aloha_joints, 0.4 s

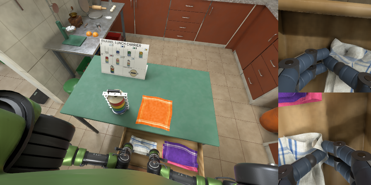R joints -86 -31 106 -42 -76 -83, 162 -66 730, 0 -1 -100, -100 0 0, 0, tips 0 -6 144, 12 3 146, -12 3 147. L joints -85 -37 108 -42 -73 -82, 163 102 731, 0 0 -100, 100 -1 0, 0, tips 0 7 143, 12 -2 146, -12 -1 145. Torso joints 679. Base. Camera 98 14 1670, 52 11 -85, 21 -98 0
[-1.479, -0.640, 1.890, -0.739, -1.266, -1.430, 0.00, 0.000, 0.007, 0.143, 0.012, -0.002, 0.146, -0.012, -0.001, 0.145, -1.507, -0.548, 1.848, -0.725, -1.332, -1.443, 0.00, 0.000, -0.006, 0.144, 0.012, 0.003, 0.146, -0.012, 0.003, 0.147, 0.679, 0.000, 0.000, 0.000]

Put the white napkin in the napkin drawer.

[-1.477, -0.641, 1.890, -0.739, -1.265, -1.431, 0.10, 0.000, 0.022, 0.146, 0.012, -0.021, 0.147, -0.012, -0.021, 0.147, -1.505, -0.548, 1.849, -0.723, -1.332, -1.445, 0.10, 0.000, -0.022, 0.146, 0.012, 0.021, 0.147, -0.012, 0.021, 0.147, 0.679, 0.000, 0.000, 0.000]
